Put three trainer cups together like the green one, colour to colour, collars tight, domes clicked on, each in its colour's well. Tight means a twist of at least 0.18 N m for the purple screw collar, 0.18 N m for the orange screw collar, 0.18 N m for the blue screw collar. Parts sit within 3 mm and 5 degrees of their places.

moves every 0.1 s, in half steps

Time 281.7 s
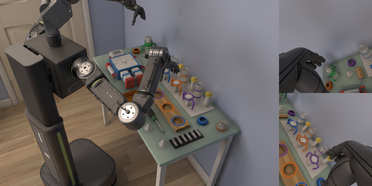C542 R532703511500600500566500575081t513490603i518589604m503590605r489590602l476588586e490691431 L497683614500600500434500425080t513510603i518411604m503410605r489410602l476412586e405638604

R496498500 L496498500
R496504500 L496504500
R498518499e500518500 L496518500e503520499
R498536499e500536500 L496536499e503540499
R498550499e500552500 L498552499e503554499
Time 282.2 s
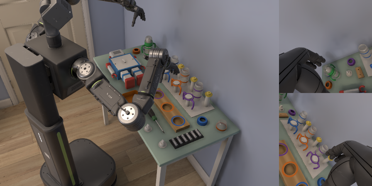C542 R531706511500600500566500575081t513490603i518589604m503590605r489590602l476588586e489693431 L496685614500600500434500425080t513510603i518411604m503410605r489410602l476412586e405640605

R497556501e500556500 L498556499e503558499
R496550500e502556501 L497552501e503556499
R496536500e504542501 L496536500e503544499
hold
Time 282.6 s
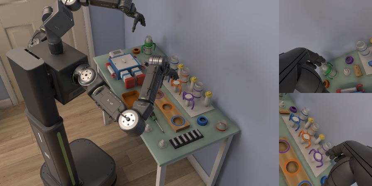C542 R531714511500600500566500575081t513490603i518589604m503590605r489590602l476588586e489702431 L497694614500600500434500425080t513510603i518411604m503410605r489410602l476412586e405649605

hold
hold
hold
hold
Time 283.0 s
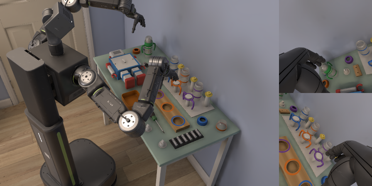C542 R531715511500600500566500575081t513490603i518589604m503590605r489590602l476588586e490703431 L496695614500600500434500425080t513510603i518411604m503410605r489410602l476412586e405650605

B501499494
B502497483
B504495471
B505493461
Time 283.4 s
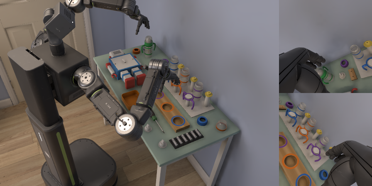C542 R533715502500600500571500571081t513490603i518589604m503590605r489590602l476588586e487703426 L504695607500600500429500429080t513510603i518411604m503410605r489410602l476412586e411650604

B507492451
B508490442
B509489434
B509488429
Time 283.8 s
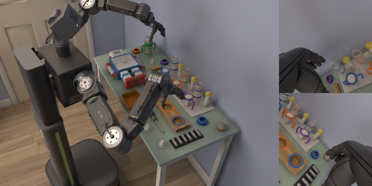C542 R534715475500600500583500556081t513490603i518589604m503590605r489590602l476588586e476703411 L526695584500600500417500444080t513510603i518411604m503410605r489410602l476412586e431650598

B509487426
B510486424
B510486424
R497498501 B510487426
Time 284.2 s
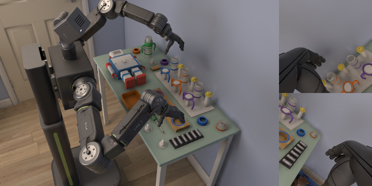C542 R529715442500600500593500536081t513490603i518589604m503590605r489590602l476588586e458703392 L546695549500600500407500464080t513510603i518411604m503410605r489410602l476412586e457650585

B509488429
B508489435
B507490442
B507492451
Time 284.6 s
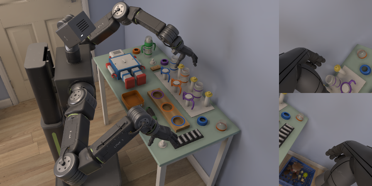C542 R519715416500600500598500517081t513490603i518589604m503590605r489590602l476588586e438703381 L556695518500600500402500483080t513510603i518411604m503410605r489410602l476412586e477650570

B505493461
B504495472
B502497483
hold
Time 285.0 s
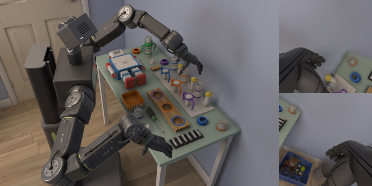C542 R514715406500600500600500510081t513490603i518589604m503590605r489590602l476588586e429703377 L558695505500600500400500490080t513510603i518411604m503410605r489410602l476412586e484650561

hold
hold
hold
hold
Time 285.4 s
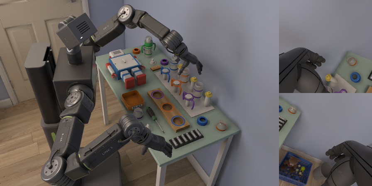C542 R514715406500600500599500510081t513490603i518589604m503590605r489590602l476588586e429703376 L558695506500600500401500490080t513510603i518411604m503410605r489410602l476412586e484650561

hold
hold
hold
hold
Lr500503501
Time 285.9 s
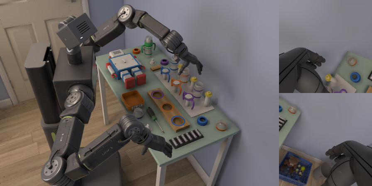C542 R514715406500600500599500510081t513490603i518589604m503590605r489590602l476588586e429703376 L558695505500600500401500490080t513510603i518411604m503410605r489410602l476412586e484650561

Li501500500m501500500r500520500l501510505
Li502500500r501549484l504536503
Lm502500500r502550462l506553484
Lr502532458l505542462
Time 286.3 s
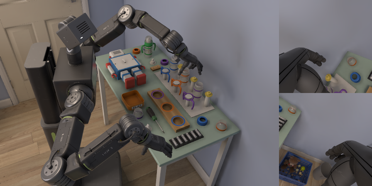C542 R514715406500600500599500510081t513490603i518589604m503590605r489590602l476588586e429703376 L558695505500600500401500490080t513510603i520411604m505410605r491463576l481460581e484650561

Ll502518465
Ll500501481
Ll500499493
L497500501r500499496l500500496
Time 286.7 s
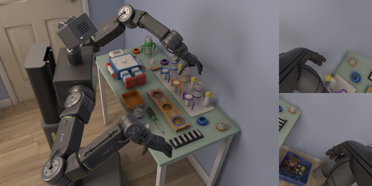C542 R514715406500600500599500510081t513490603i518589604m503590605r489590602l476588586e429703376 L558695505500600500401500490080t513511603i520411604m505410605r492467559l482467552e484650561

L495502496493498502500
L491508486480494507500r500500498
L486516471459488516500r500500499e508512512
L482520452437480524500e510516517
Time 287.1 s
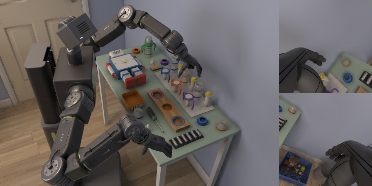C542 R514715406500600500599500510081t513490603i518589604m503590605r489590602l476588586e429703376 L557697502495599486401493486080t513511603i520411604m505410605r492466556l482468550e485651562

L476518437415468535500e514524525
L474508423393454548500e516532534
L478488418374440564500e519538544
L489464425358426582500e521546551
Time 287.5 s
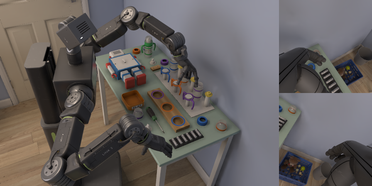C542 R514715406500600500599500510081t513490603i518589604m503590605r489590602l476588586e429703376 L553697487482570430414455477080t513511603i520411604m506411605r492466556l482468550e487655567

L509436444346412601500e520552557
L538418474339400619500e519560561
L571414517335390639500e515564564
L603428566331386657500e512570567
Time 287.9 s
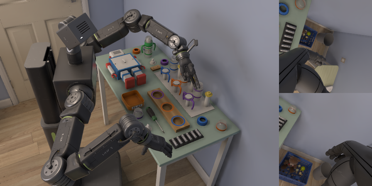C542 R514715406500600500599500510081t513490603i518589604m503590605r489590602l476588586e429703376 L561682481518484403471405511080t513511603i520411604m506411605r492466556l482468550e490664577

L624460616327384672500
L631508657327384681500
L622564686328386686500
L598618698330388685500
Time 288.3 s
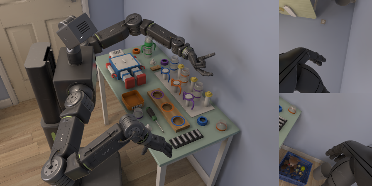C542 R514715406500600500599500510081t513490603i518589604m503590605r489590602l476588586e429703376 L584683508593478471517458589080t513511603i520411604m506411605r492466556l482468550e491675588

L562660692334388680500
L522682679347388670500
L488676661368386650500e482558551
L459656643393388634500
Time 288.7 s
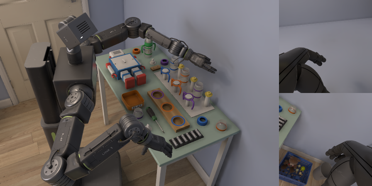C542 R514715406500600500599500510081t513490603i518589604m503590605r489590602l476588586e428703377 L588713538576563514458532585080t513511603i520411604m506411605r492466556l482468550e488685598

L437634621415396617500
L423612597434408603500
L417588573448422587500
L423568553461438573500
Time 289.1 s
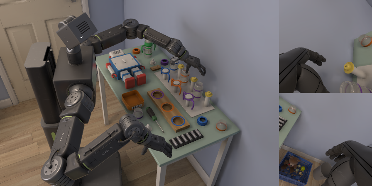C542 R514715406500600500599500510081t513490603i518589604m503590605r489590602l476588586e428703377 L575732553523597508410518539080t513511603i520411604m506411605r492466556l482468550e485690604

L436546537473452556500
L454530523483468538500
L472514511491482522500
L487506506
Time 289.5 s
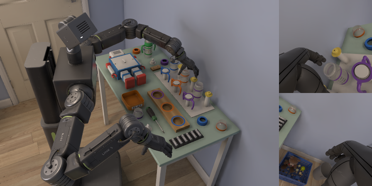C542 R514715406500600500599500510081t513490603i518589604m503590605r489590602l476588586e428703377 L568738556501600500402501521080t513511603i520411604m506410605r492466556l482468550e483691606

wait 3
L497498501
hold
L495496502
hold
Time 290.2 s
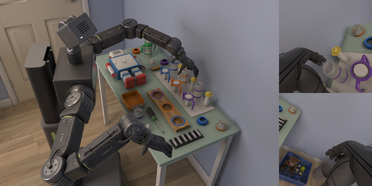C542 R514715406500600500599500510081t513490603i518589604m503590605r489590602l476588586e428703377 L567738556500600500402500520080t513511603i520411604m506410605r492466556l482468550e483691606

hold
hold
L525508503500496500500t500498500i500504501m500502500
L552518503500492500500t500493501i500508501m500507500
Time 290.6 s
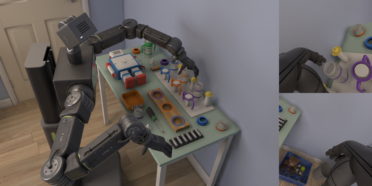C542 R513715406500600500599500510081t513490603i518589604m503590605r489590602l476588586e428703377 L569738557500600500402500520080t513509604i520414605m505412605r492466556l482468550e483691605

L578528505500486500500t500491501m500511500
L590534506500484500500t500492501i500505500m500505500
L587536504500484500500t500495500i500504500m500505500
L573534505501486498500t500496500i500502500m500502500
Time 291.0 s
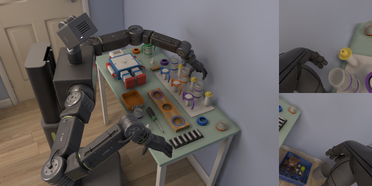C542 R514715406500600500599500510081t513490603i518589604m503590605r489590602l476588586e428703377 L583744557499600500401499512066t513500604i520421605m505420605r492466556l482468550e491695594

L546524503t500491501i500504501m500505500r500500498l500499498
Lt500498500i500501500m500501500r500501500l501500500
L507504503t500502500r500500501
L501500503501498498500r500500501l500500501
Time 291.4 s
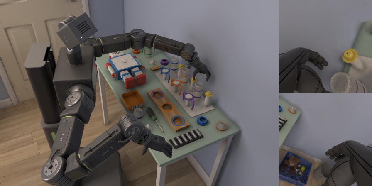C542 R514715406500600500599500510081t513490603i518589604m503590605r489590602l476588586e428703377 L588746558499600500400499509062t513497605i520423605m505422605r492466556l482467550e494698587

hold
hold
L497498501
L497506501
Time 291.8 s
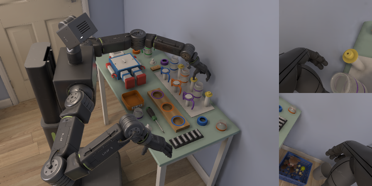C542 R514715406500600500599500510081t513490603i518589604m503590605r489590602l476588586e428703377 L588746557500600500400500508064t513499605i520423605m505422605r492466556l482467550e494698587

L498520499
L499534497t500496500i500505500m500505500
L499542497
L498542499t500496500i500505500m500505500
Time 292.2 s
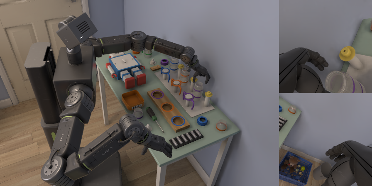C542 R514715406500600500599500510081t513490603i518589604m503590605r489590602l476588586e428703377 L588752557500600500400500508056t513496605i520427605m505426605r492466556l482467550e495700586

L497536501t500496500i500505500m500505500
L497526501t500496500i500505500m500505500
L497518501t500496500i500505500m500505500
L497510501t500496500i500505500m500505500
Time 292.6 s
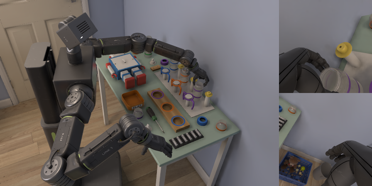C542 R514715406500600500599500510081t513490603i518589604m503590605r489590602l476588586e428703377 L588756557500600500400500508046t513492605i520433605m505432605r492466556l482467550e495703585

Lt500496500i500505500m500505500
Lt500496500i500505500m500505500
Lt500501500i501500500m500505500
Lt500495500i500502500m500502500
Lt501488499i500504499m500503499r500500498l501500498
L497494501t501482498i499507499m500505498
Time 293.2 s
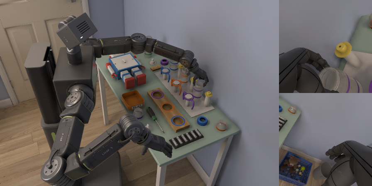C542 R514715406500600500599500510081t513490603i518589604m503590605r489590602l476588586e428703377 L588756557500600500400500508041t513490605i520436605m505436606r492466555l482467550e495703585

L495464502t501485498m500507498r500500497
L493428502t501484498i499509499m500509498l501500498e497460512
L483398504r500500498e494440521
L471382503r500500498l500500498
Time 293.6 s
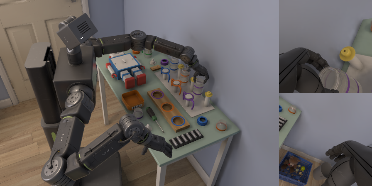C542 R514715406500600500599500510081t513490603i518589604m503590605r489590602l476588586e429704376 L587748557500600500400500508040t513489605i520436606m506436605r492466552l483467547e494698587

L448382505
L429394506t500484497r500500498l500500498
L406418510
L390442510r500500498l500499498
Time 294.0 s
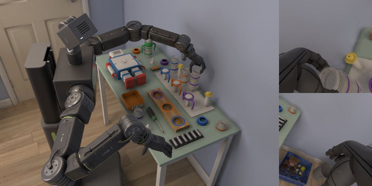C542 R514715406500600500599500510081t513490603i518589604m503590605r489590602l476588586e429704376 L578730558501600500400501508040t512489605i520437606m506436605r492467550l482467545e489688597

L377468512
L371490511e431490582
L366508512t502484498r500499499l500499499e425496580
L364522511e426504572
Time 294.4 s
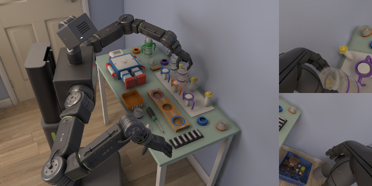C542 R514715406500600500599500510081t513490603i518589604m503590605r489590602l476588586e429703376 L558727559501600501400501508040t512489605i520437606m506436605r492466549l482466544e477686611

L367534510e427510566
L372544509
L380560509r500499499
L392574507
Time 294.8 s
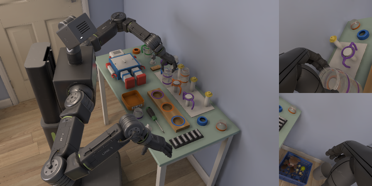C542 R514715406500600500599500510081t513490603i518589604m503590605r489590602l476588586e429703376 L537734561501600501400501508040t513489605i520437606m506437605r492465548l482465543e466688621

L418584506
L445584504
L469562503r499499499
hold
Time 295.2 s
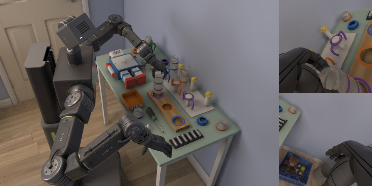C542 R514715407500600500599500510081t513490603i518589604m503590605r489590602l476588586e429703376 L527747561500600500400500508040t513489605i520437606m506437605r492465547l482465543e460694625

hold
hold
hold
hold
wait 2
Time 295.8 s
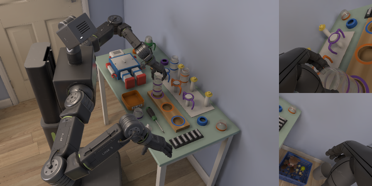C542 R514715406500600500599500510081t513490603i518589604m503590605r489590602l476588586e429703376 L526748561500600500400500508040t513489605i520437606m506437605r491464547l482465543e460695625

L500500500
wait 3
L501504498
L502510494
L502520494
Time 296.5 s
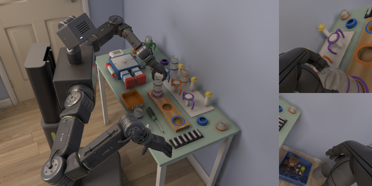C542 R514715406500600500599500510081t513490603i518589604m503590605r489590602l476588586e429703376 L527749561500600500400500508040t513489605i520437606m506437605r491464547l482465543e461695625

L499526497
L498528499
L497526501
L497522501498500499500e503504499
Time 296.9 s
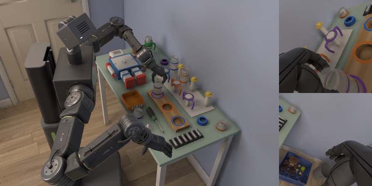C542 R514715406500600500599500510081t513490603i518589604m503590605r489590602l476588586e429703376 L527754560500600500400500508040t513489605i520437606m506437605r491464547l482465543e462697625

L498516499
L500510500
L499508502
hold
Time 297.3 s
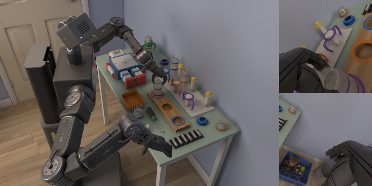C542 R514715406500600500599500510081t513490603i518589604m503590605r489590602l476588586e429703376 L527756560500600500400500508040t513489605i520437606m506437605r491464547l482465543e462698624

L497502501
Lt500483498
hold
hold
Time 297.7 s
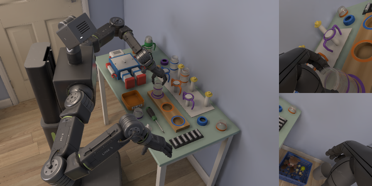C542 R514715406500600500599500510081t513490603i518589604m503590605r489590602l476588586e429703376 L527756560500600500400500508040t512489605i520437606m506436605r491464547l482465543e462698624

Lt500492499i500504499m500504499
L497502501t501500500i500499500m500501500
Lt501501500m500499500
L497500501t501501500i500498500m500498500
L499498502t500502500i500498500m500498500
L499490502t500503500i500497500m500497500
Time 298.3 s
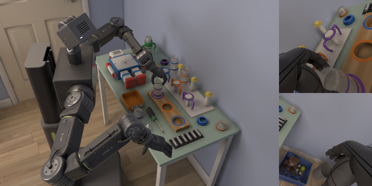C542 R514715406500600500599500510081t513490603i518589604m503590605r489590602l476588586e429703376 L527757560500600500400500508044t513491605i520434605m506434606r491464547l482465543e462698624

L499462502500496500500t500507500i500491500m500491500r500501503l500500501
L501428503500490500500t500505500l500502505
L506396513500478500500t500502500r500501506l500501504
L516380526500468500500t500497500i500503500m500504500r500501507l501501506e501448496
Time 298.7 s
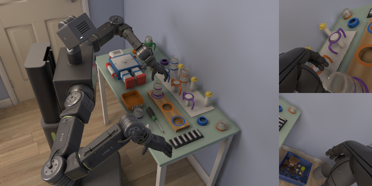C542 R514715406500600500599500510081t513490603i518589604m503590605r489590602l476588586e429703376 L528747561500600500400500503058t513497605i520426606m506426606r491465551l481467547e461695625

L530382549500462500500t500496500r500501505e498430493
L547396570500458500500t500496500m500505500e495420491
L562422593500458500500t500496500i500503500m500503500e493428491
L573446609500456500500t500496500e500450489
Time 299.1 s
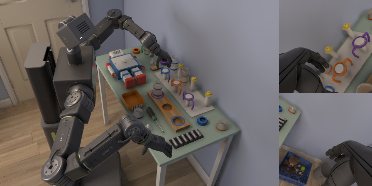C542 R514715406500600500599500510081t513490603i518589604m503590605r489590602l476588586e429703376 L535730571500600499402500481049t513492605i520431606m506431606r491466556l482467550e461683624

L578468617500456500500t500499500i500501500e509474488
L580482618503458499500t500494500i499504500m500504499r500500499l500500499
L573494609503462499500t500499500i500501500m500501500r501500500
L560502593503466499500t500493499i500504499m500503499r500500499
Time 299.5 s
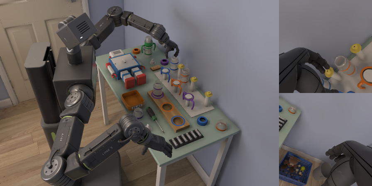C542 R514715407500600500599500510081t513490603i518589604m503590605r489590602l476588586e429703376 L548726589499600499409499458041t513488605i520434606m506434605r492466555l482467550e462680622

L538506562t500501500i500499500m500498500r500500501
L519504533501488498500l500500501
hold
hold
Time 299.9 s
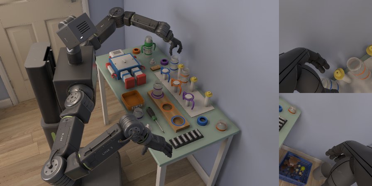C542 R514715407500600500599500510081t513490603i518589604m503590605r489590602l476588586e429703376 L553727597500600499414500449043t513488605i520433606m506433605r492466556l482467550e464681621

hold
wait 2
R498502499
R500506496503504499500
R503512493507506498500e497512501
